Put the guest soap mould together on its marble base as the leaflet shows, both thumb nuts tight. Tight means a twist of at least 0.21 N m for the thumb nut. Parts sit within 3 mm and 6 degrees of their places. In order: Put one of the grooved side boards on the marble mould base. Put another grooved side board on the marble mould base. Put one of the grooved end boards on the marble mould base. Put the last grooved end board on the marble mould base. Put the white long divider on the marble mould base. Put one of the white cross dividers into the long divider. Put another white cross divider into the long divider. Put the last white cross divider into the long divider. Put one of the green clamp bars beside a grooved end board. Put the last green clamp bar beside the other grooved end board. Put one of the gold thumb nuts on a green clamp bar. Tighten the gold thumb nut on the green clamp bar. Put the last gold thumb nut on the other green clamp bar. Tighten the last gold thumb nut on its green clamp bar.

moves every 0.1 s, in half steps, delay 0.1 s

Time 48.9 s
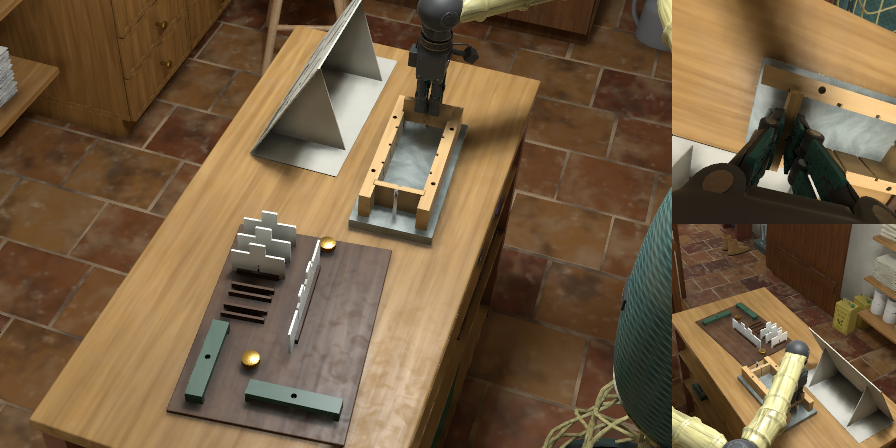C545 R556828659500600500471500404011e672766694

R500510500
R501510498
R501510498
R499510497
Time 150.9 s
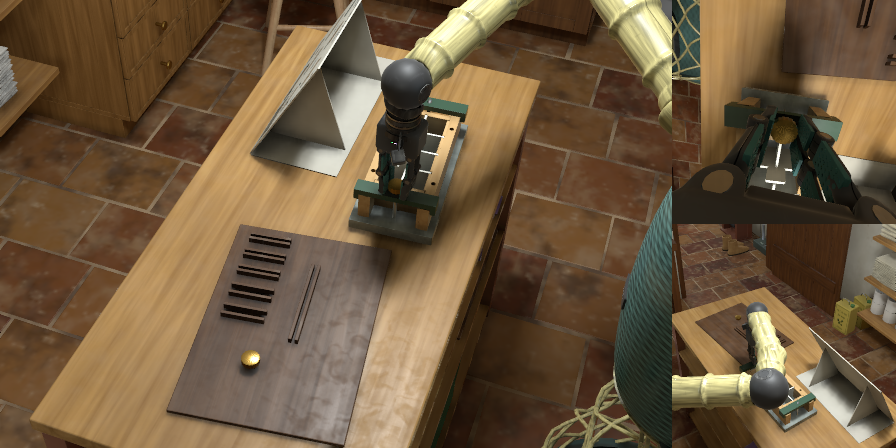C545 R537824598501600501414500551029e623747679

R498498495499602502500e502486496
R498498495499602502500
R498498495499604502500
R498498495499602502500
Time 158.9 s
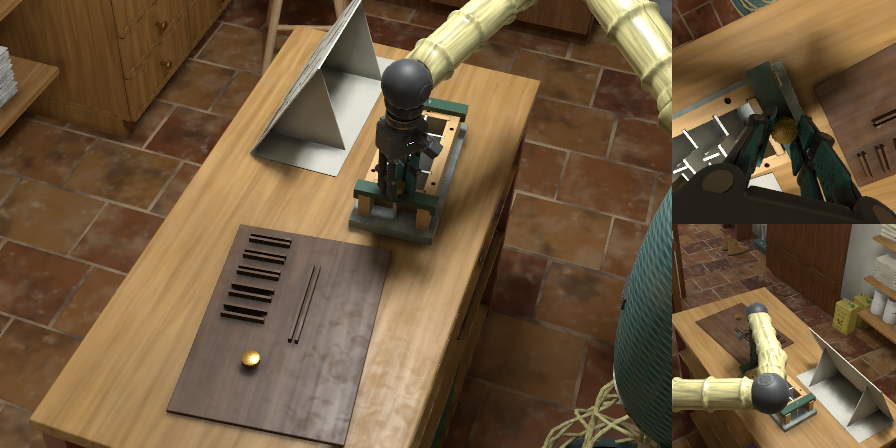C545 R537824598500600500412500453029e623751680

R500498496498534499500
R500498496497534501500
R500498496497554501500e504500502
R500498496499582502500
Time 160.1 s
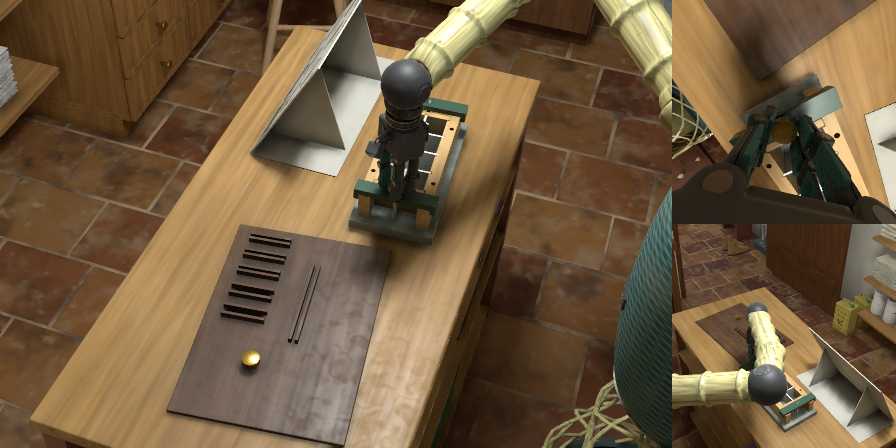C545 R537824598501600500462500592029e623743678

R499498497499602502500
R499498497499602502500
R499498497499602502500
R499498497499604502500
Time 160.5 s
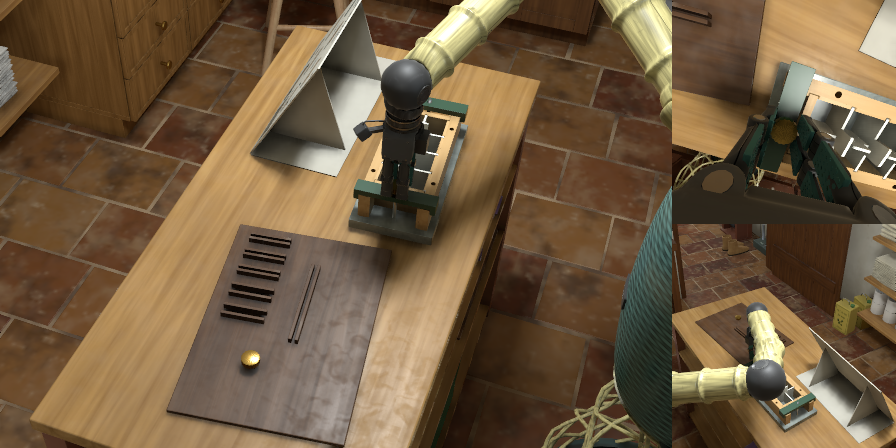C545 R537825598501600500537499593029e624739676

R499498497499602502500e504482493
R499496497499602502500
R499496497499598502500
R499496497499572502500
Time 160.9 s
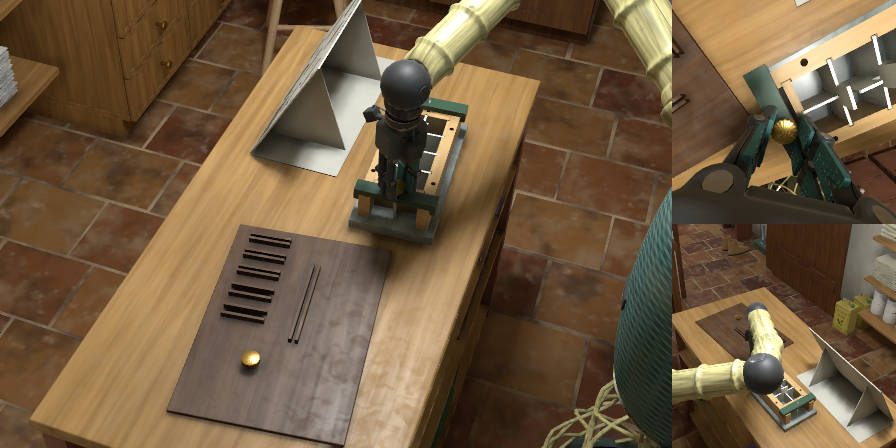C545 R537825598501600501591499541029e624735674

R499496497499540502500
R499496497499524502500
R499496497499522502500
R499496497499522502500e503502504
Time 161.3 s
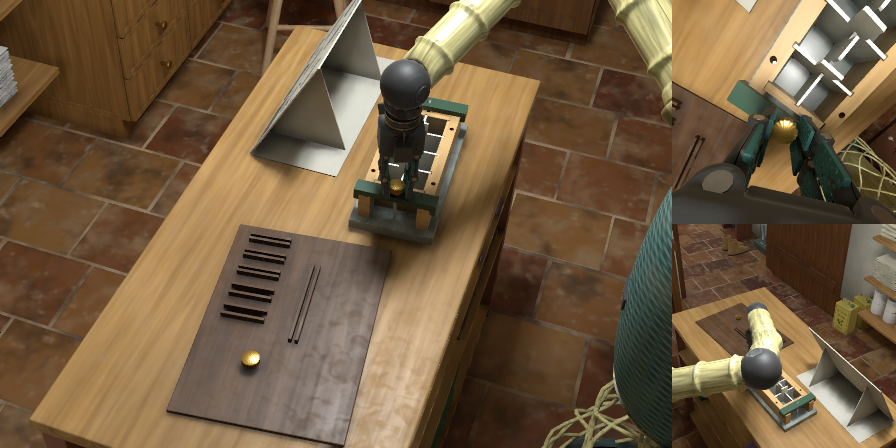C545 R537825598501600500600499503029e624731673

R499496497499520502500
R499496497499512502500
hold
hold
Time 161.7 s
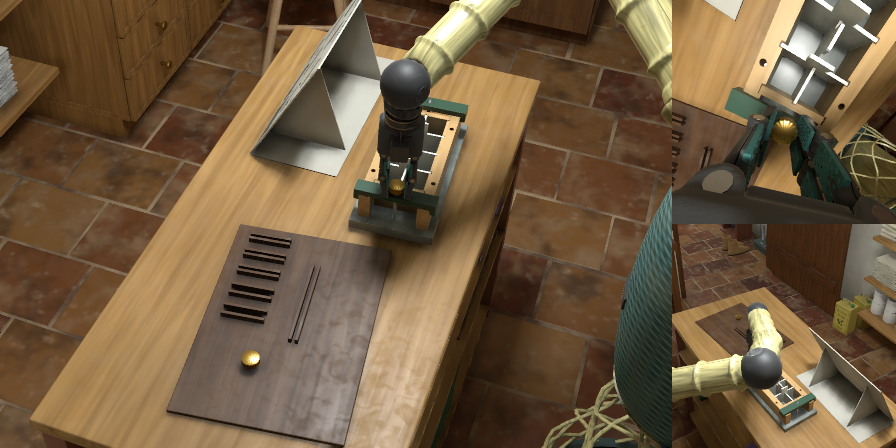C545 R537825598501600500599499489029e624731673

R499498497
R499498497501498503511
hold
R501500498499500502500
R501500498
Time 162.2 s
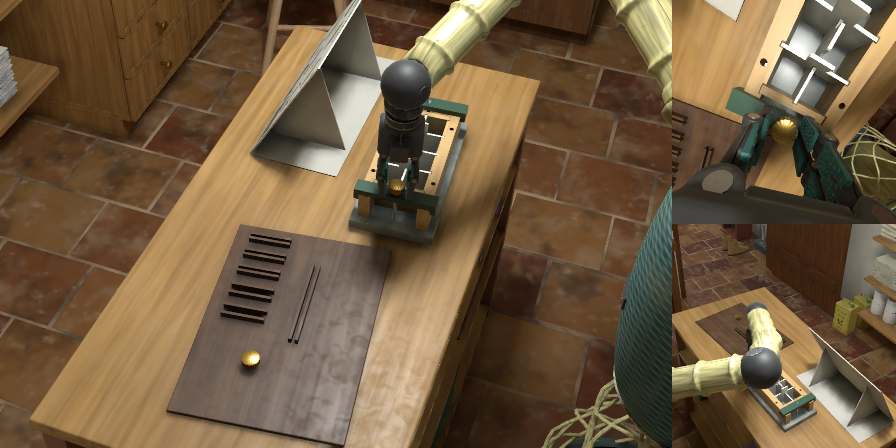C545 R537824597500600500599500490041e624731673

R500500500500496500500
R500500500500472500500
R501500498500444500500
R501500498500420500500
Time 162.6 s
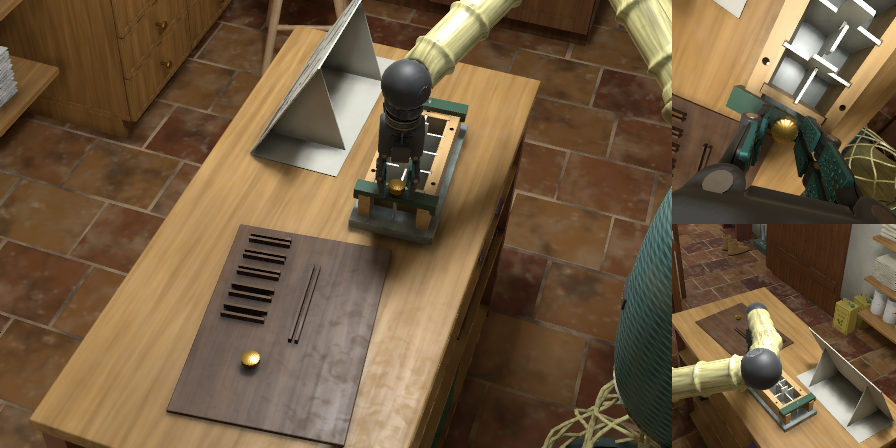C545 R537824597500600500600500498041e624732673

R500500500502404501500e499526511
R500500500502398501500
R500500500500398500500
R500498500500398500500e500524509
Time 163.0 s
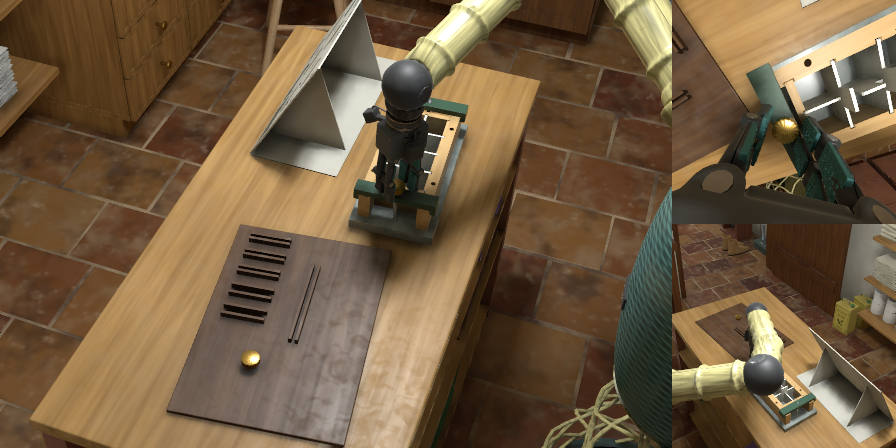C545 R537825597500600500580500560041e624736675

R500500500502396501500
R501500498502398501500
R501500498501396498500e498522508
R498500499501396498500
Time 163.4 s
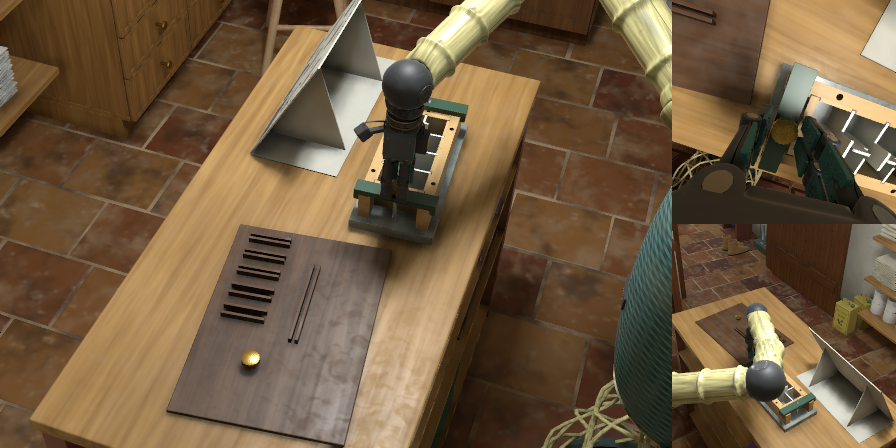C545 R537825597500600500515500599041e624741677

R497500501502398501500
R500498500502396501500e501518507
R503500499500398500500
R501500498500398500500
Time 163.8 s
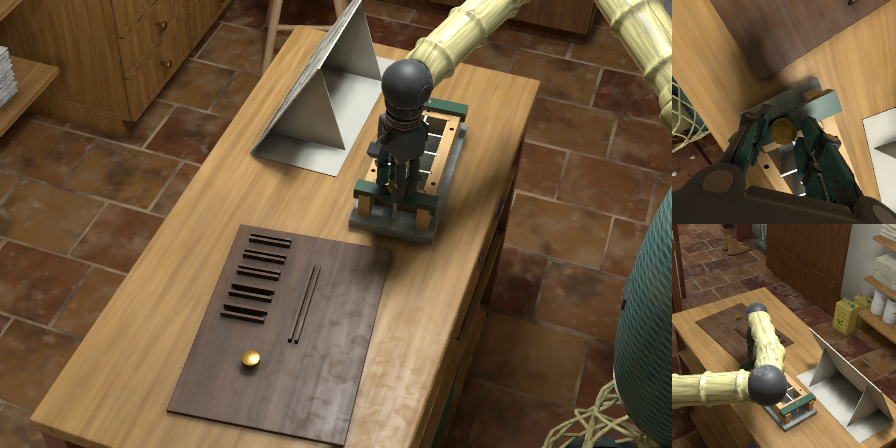C545 R537824597500600500441500581041e624745679

R500500500501396498500e497520505
R500500500503396499500
R498500499502396501500
R501500498500398500500
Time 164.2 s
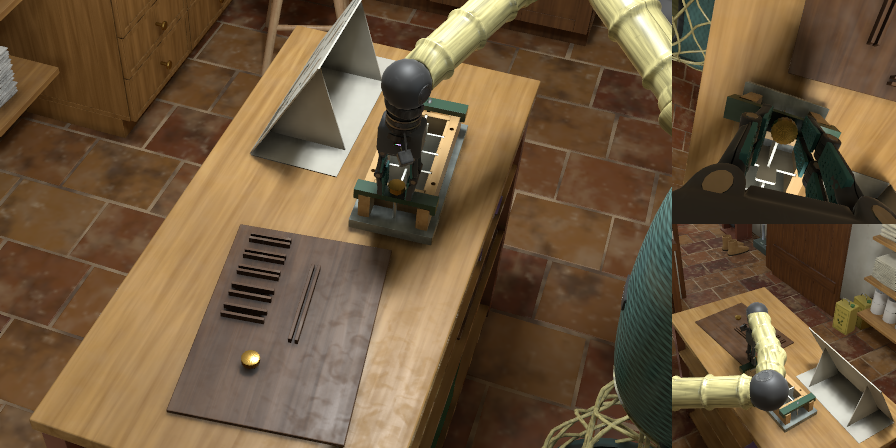C545 R537824597500600500401500516041e624749680

R501500498500396500500e499522506
R500500500500396500500
R500500500503396499500
R498498499503398499500
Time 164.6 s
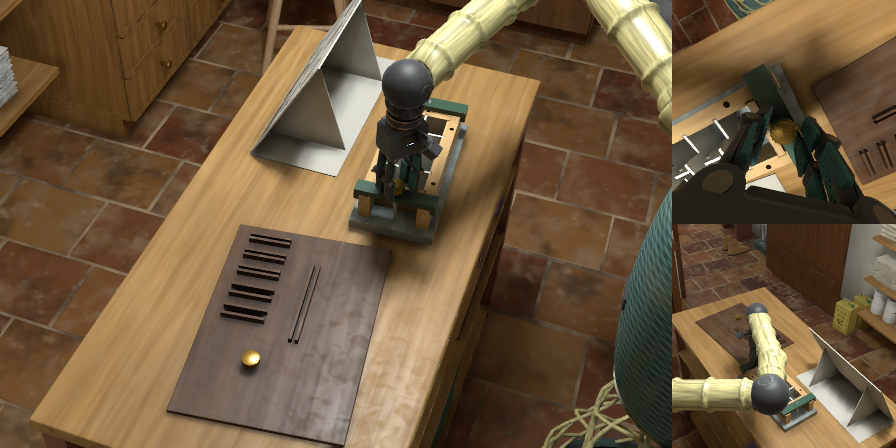C545 R537825597500600499418500442041e624753681

R499498497500398500500e498518504
R501500498500398500500
R502502501502410501500
R500500500502430501500
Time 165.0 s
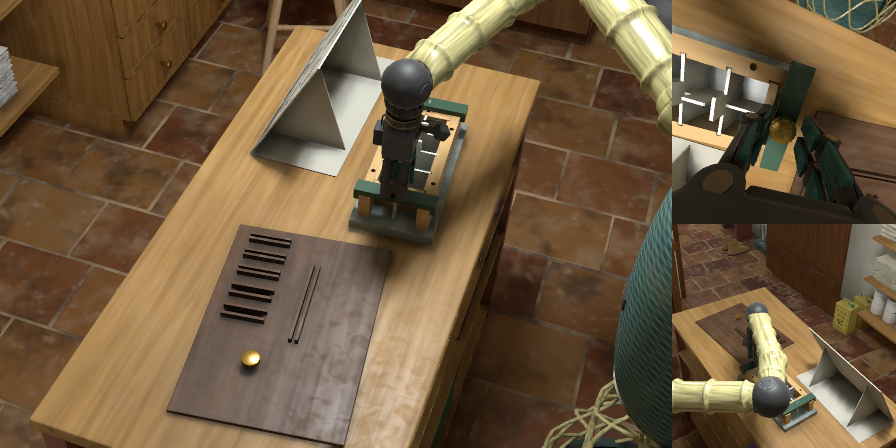C545 R537825597500600500482500402041e623755682

R499498497500458500500
hold
hold
hold
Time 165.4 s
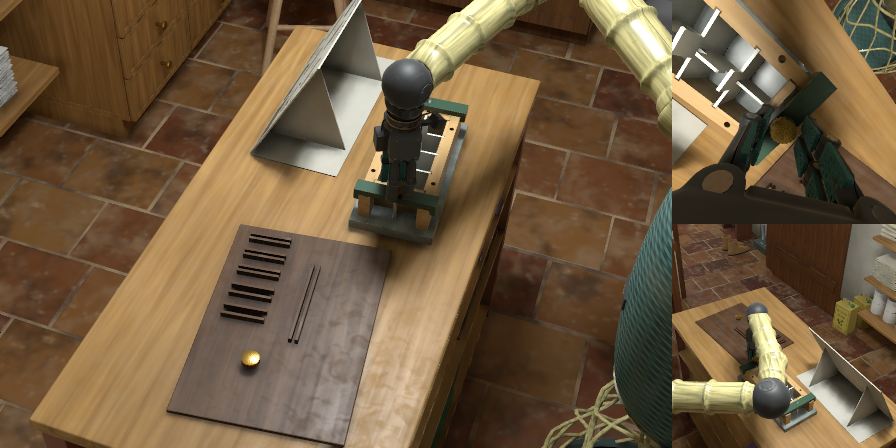C545 R537824597500600500516500401041e623756682

R501500498500500500480
hold
hold
hold
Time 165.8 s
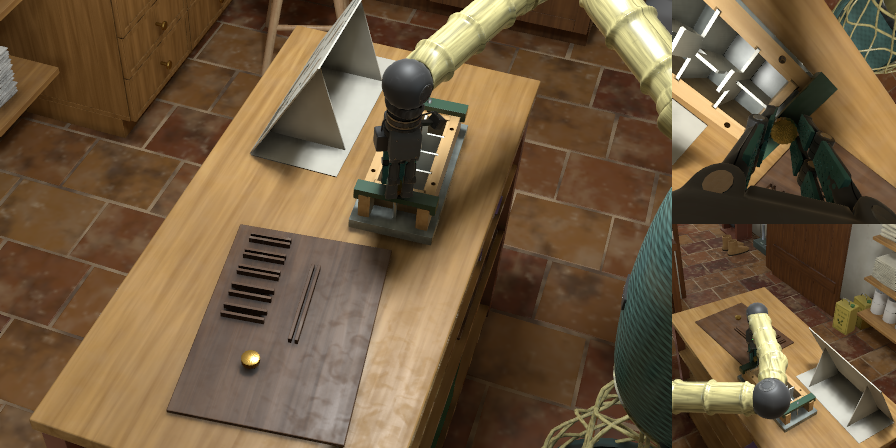C545 R537825597500600500516500401030e623756682

R499500497500504500500
R499500497500524500500
R499500497500548500500e498498499
R499500497500574500500
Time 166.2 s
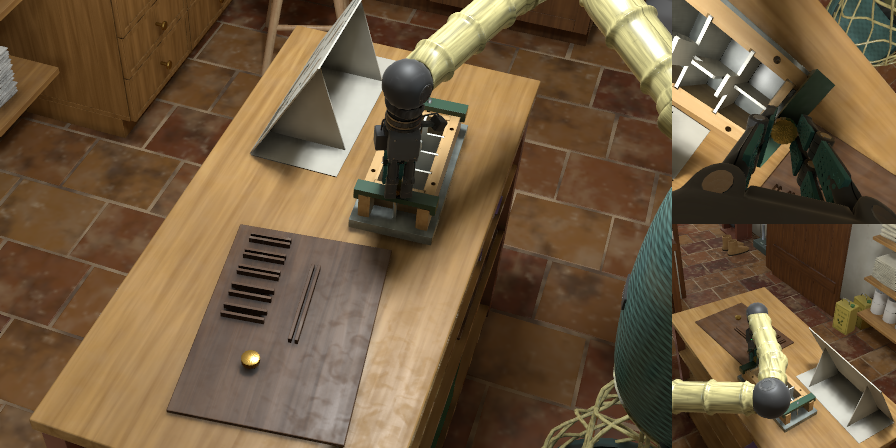C545 R537825597500600500498500400029e623756682

R499500497500594500500
R499500497498602499500
R501500498498604499500e503492499
R501500498497604501500
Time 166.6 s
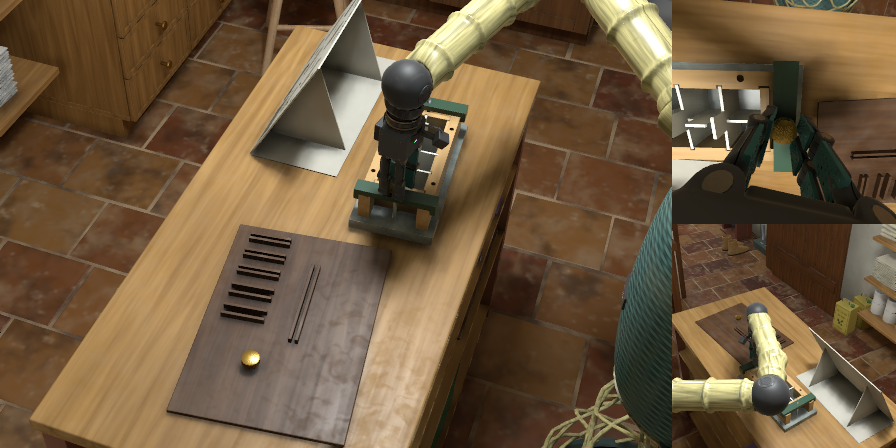C545 R537825597500600500439500421029e623753681

R501500498497602501500
R499498497499602502500
R499498497499604502500e502488496
R499498497499604502500
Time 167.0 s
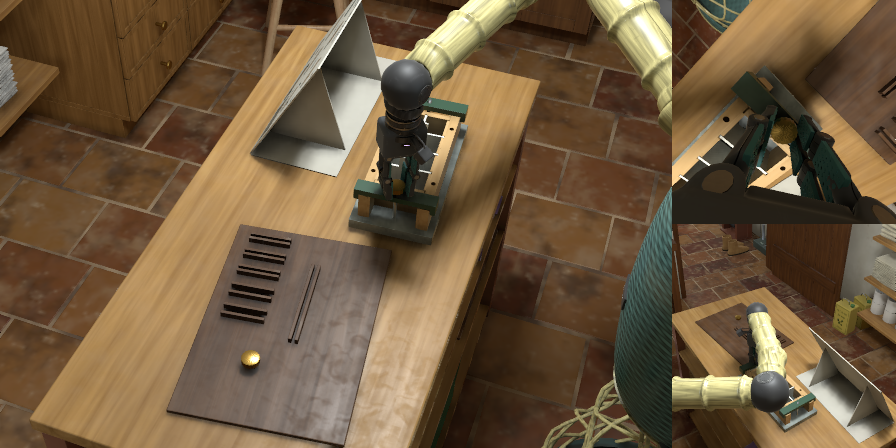C545 R537825597500600500401500486029e623750680

R499498497499604502500
R499498497499602502500
R499498497499604502500e502486496
R499498497499604502500
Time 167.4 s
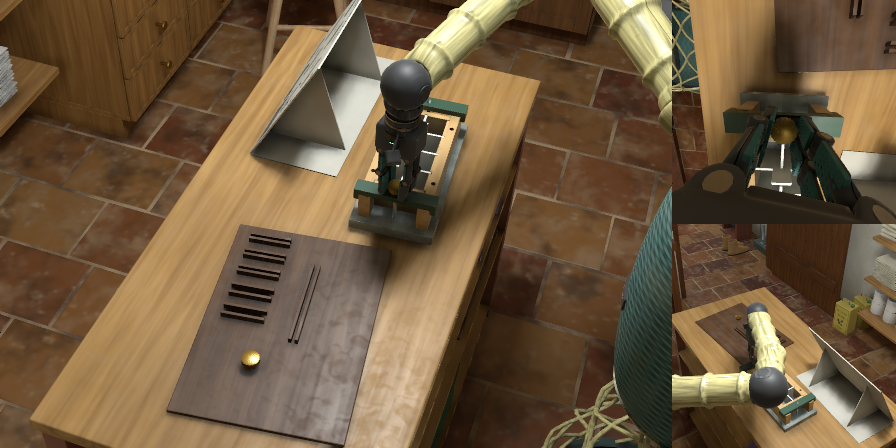C545 R537825598501600500420500560029e623747679

R499498497499602502500
R499498497499604502500
R499498497499602502500e505486498
R499498497499602502500
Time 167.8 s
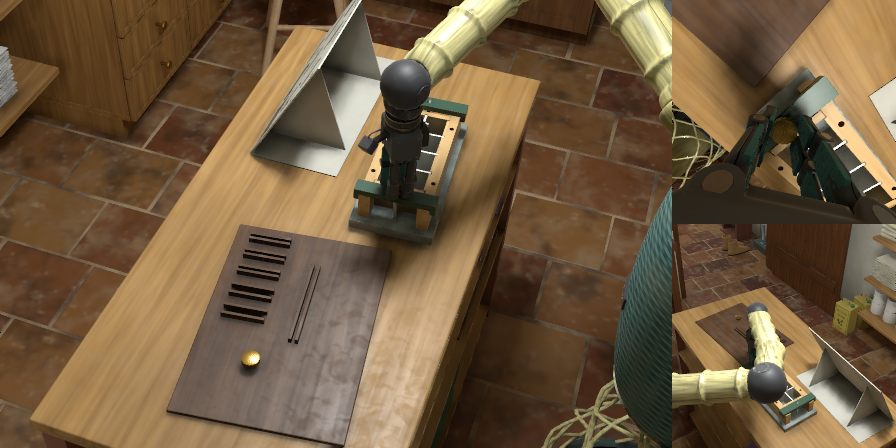C545 R537825598501600500485500599029e623743678

R499498497499602502500
R499498497499602502500
R500498496499602502500e503484495
R500498496499590502500
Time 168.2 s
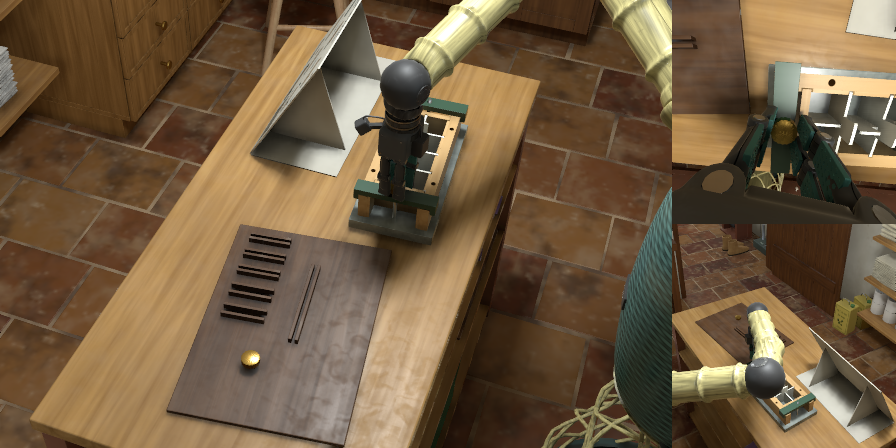C545 R537825598501600500565499576029e624738676

R500498496499572502500
R500498496499552502500
R500498496499538502500
R500498496499534502500
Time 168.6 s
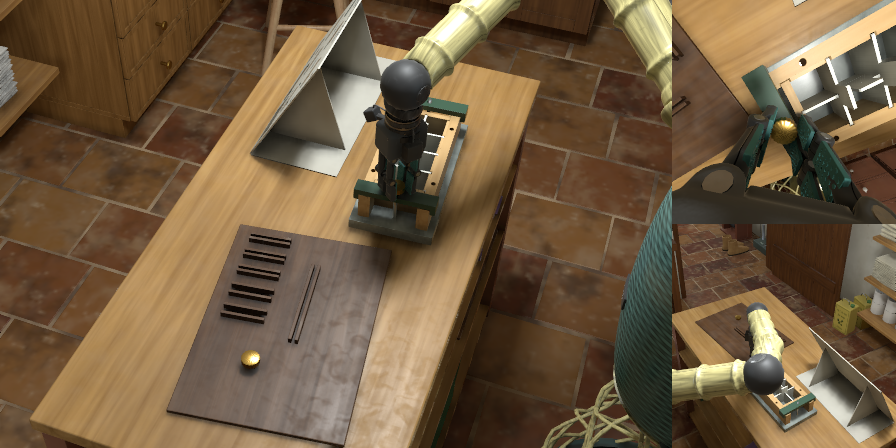C545 R537825598501600500591499542029e624735675

R500498496499534502500
R500498496499534502500
R500498496499534502500
R500498496499532502500
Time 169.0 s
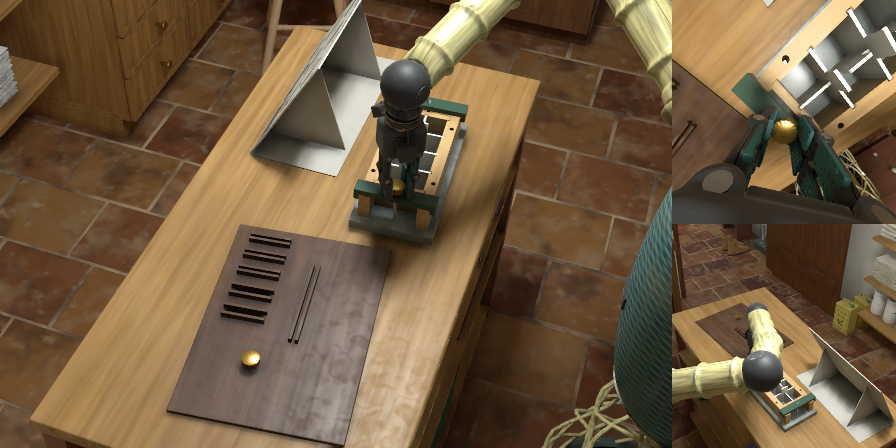C545 R537825598501600500598499520029e624733674

R500498496499532502500e503496499
R500498496499534502500
R500498496499534502500
R500498496499522502500
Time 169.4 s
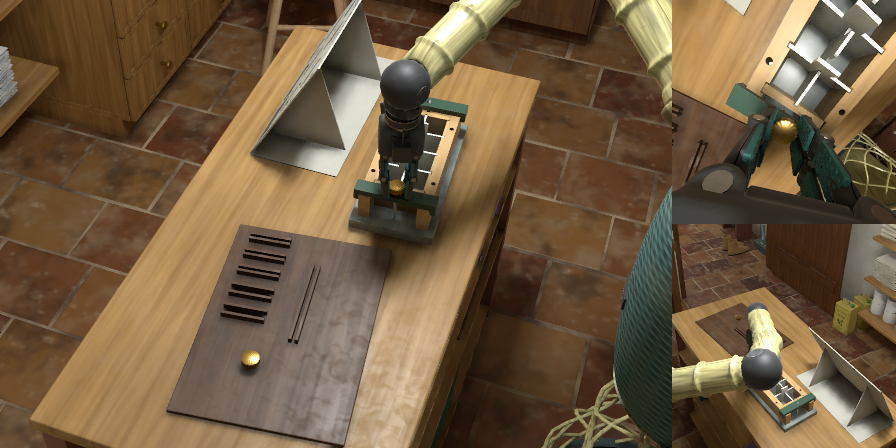C545 R537825598501600500600499493029e624731673

hold
hold
R501500498500500500500
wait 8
R500500500500500500511
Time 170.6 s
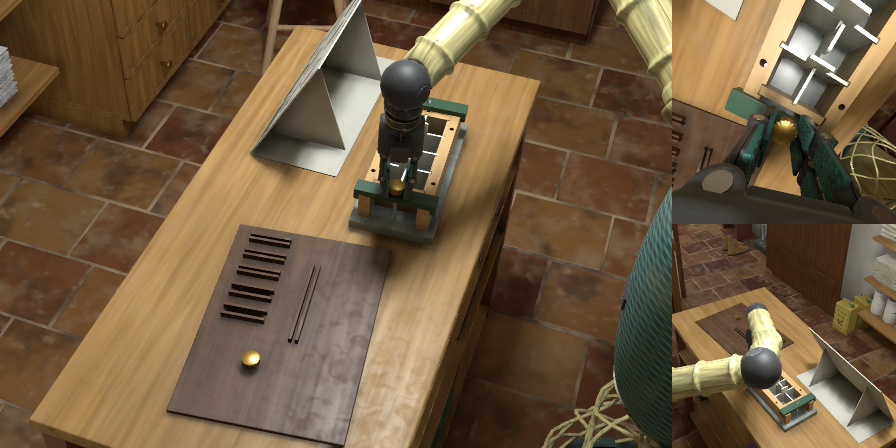C545 R537825598501600500599499490029e624731673

hold
hold
hold
hold
hold
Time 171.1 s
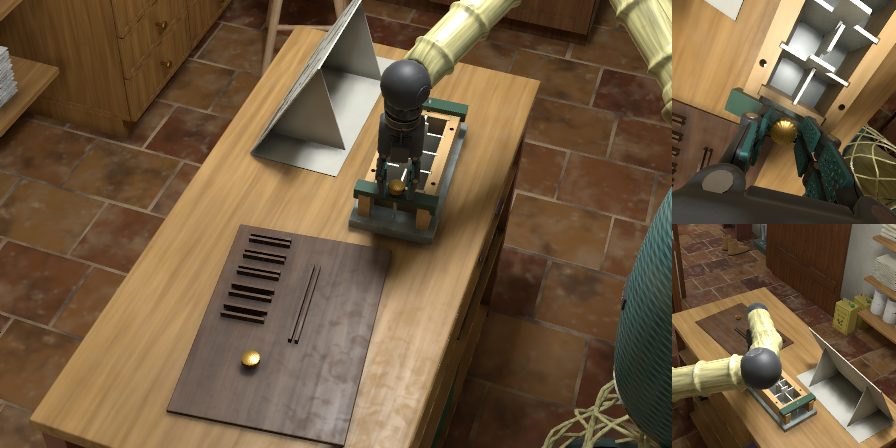C545 R537825598501600500599499490041e624731673

R499472497499500502500
R496448491499498502508
R473438461500490500500
R446448428500480500500
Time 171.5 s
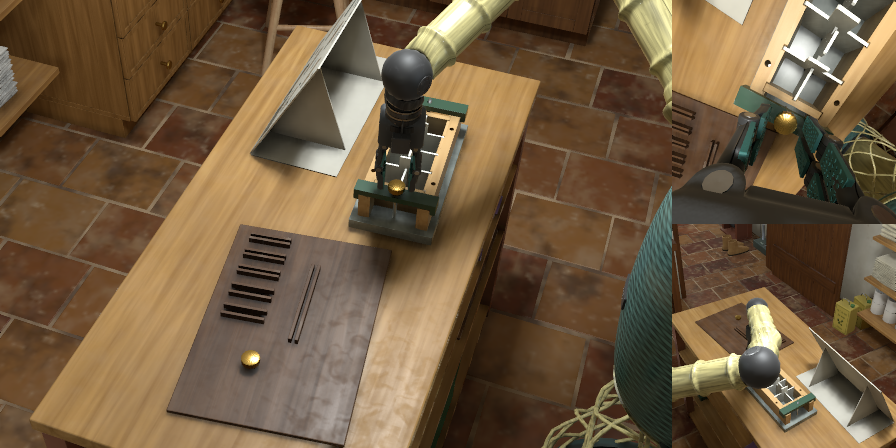C545 R535816594500600500600500493049e623727670

R426466406500472500500e409478437
R422482399500468500500e398490432
R422492399500466500500e398498427
R422496397500466500500e400504424
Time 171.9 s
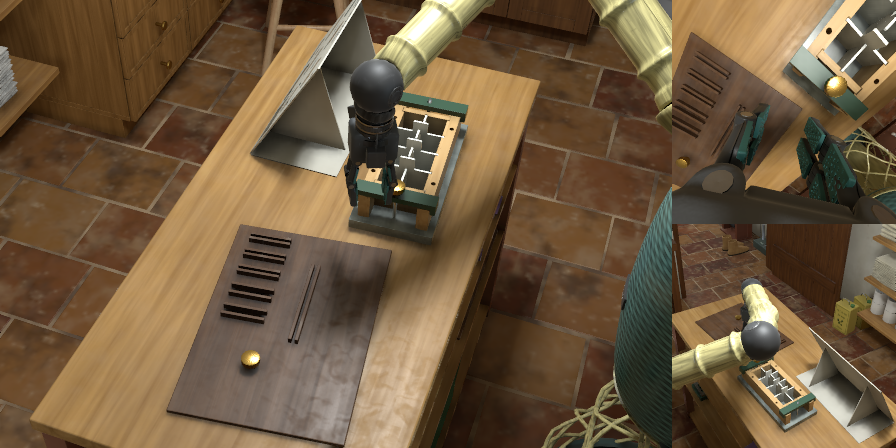C545 R521811576500600500599500513049e608724659

R420498396499468502500e406508422
R420500396499468502500e408512417
R419500397501466503500e412518414
R421502398501466503500
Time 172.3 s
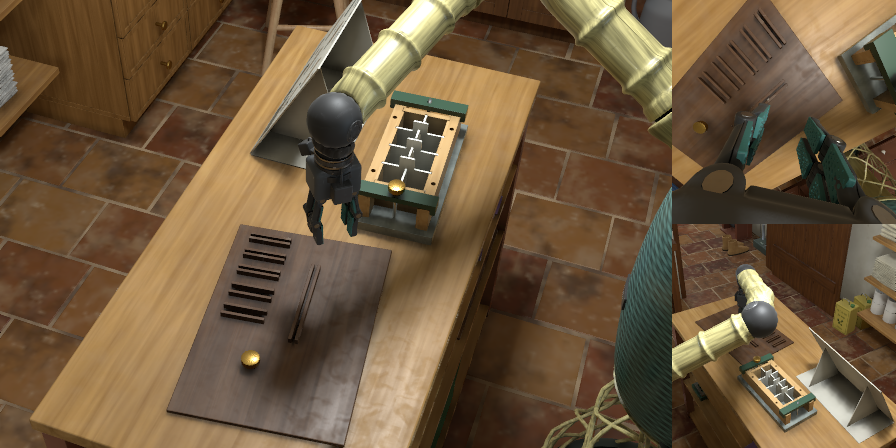C545 R502811551501600500592499540049e582726636

R421506398499468502500
R421512398499468502500
R421524401499468502500
R424540405499470502500
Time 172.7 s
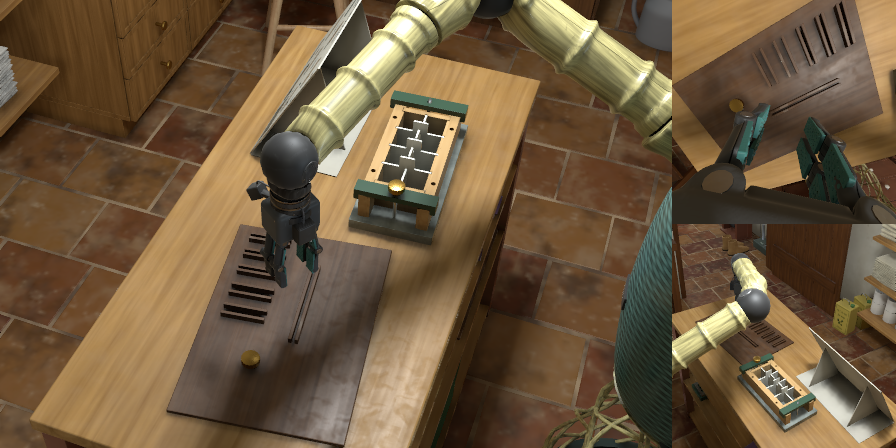C545 R488812531501600500581499559049e570730621

R434564417501474503500
R446582432500478504500
R464588453498484504500
R479582475499492502500
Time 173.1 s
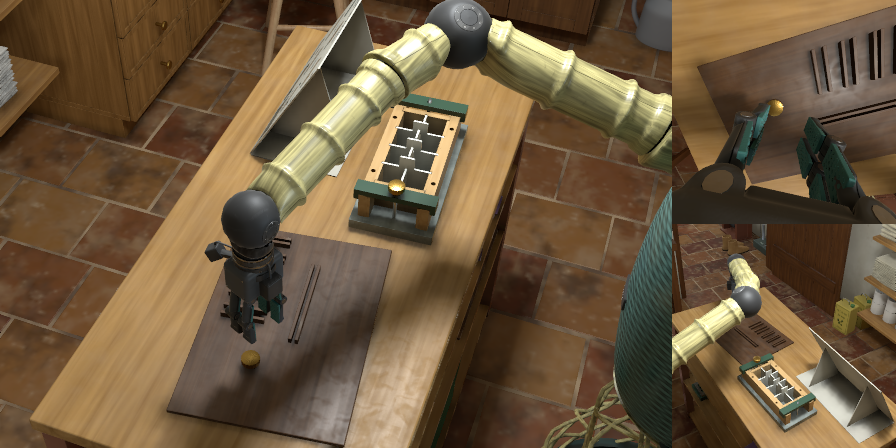C545 R474829513501600500568499573049e555745599

R490562493501496503500
R496542498
R500520500
hold
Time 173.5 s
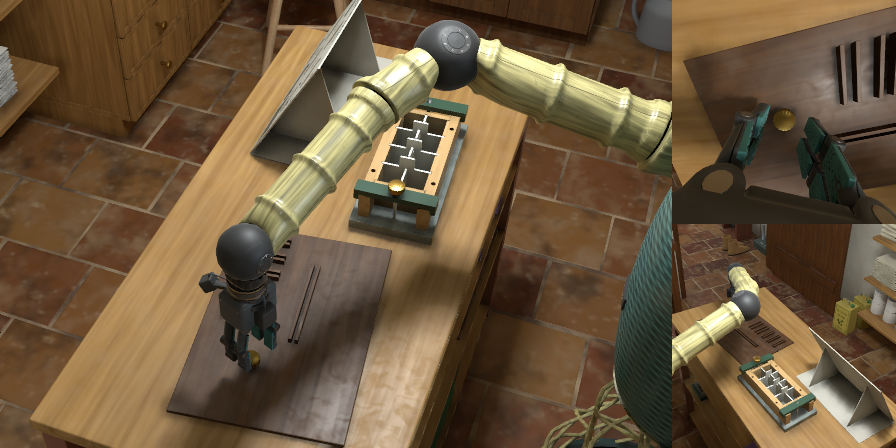C545 R473839511500600500567500575049e553750597

hold
hold
R497516501
R497530501
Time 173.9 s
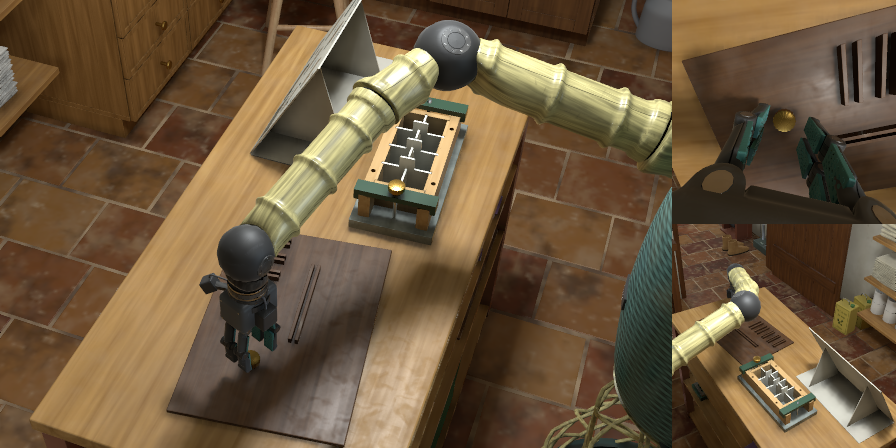C545 R473839512500600500567500575049e553750597

R498534499
R498526499
R500512500
hold
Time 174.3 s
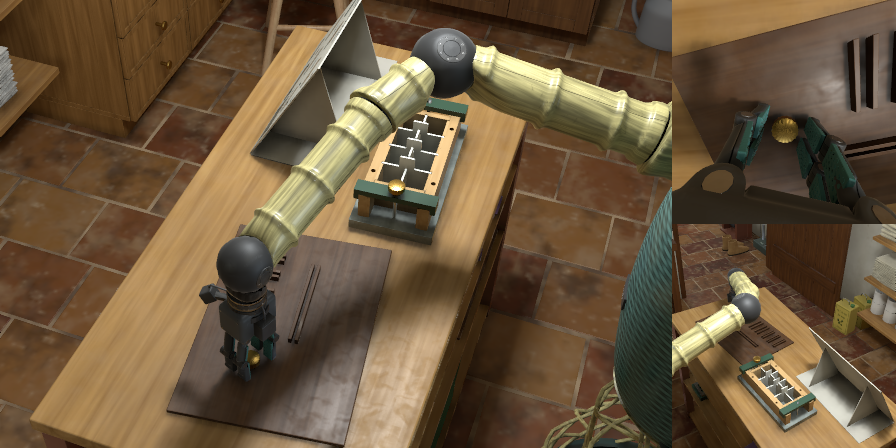C545 R472846512500600500567500575049e552754596

R500500500
hold
R500500500500500500472
hold
hold
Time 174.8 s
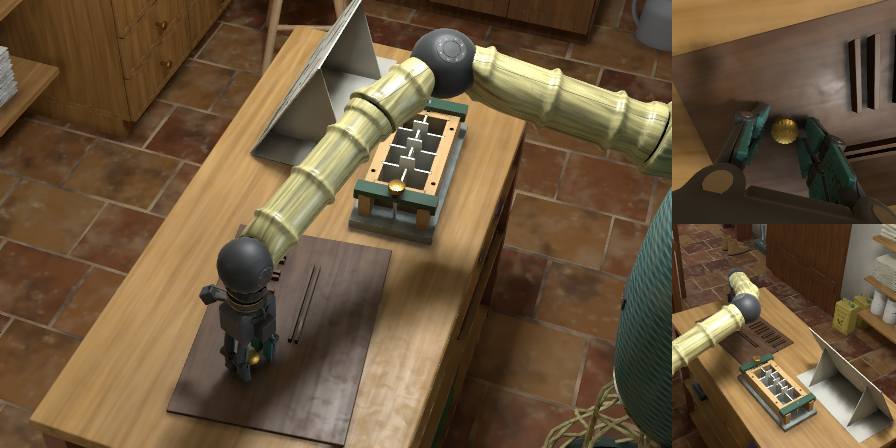C545 R472846512500600500567500574044e552754596

hold
hold
hold
R501476498
R501446498
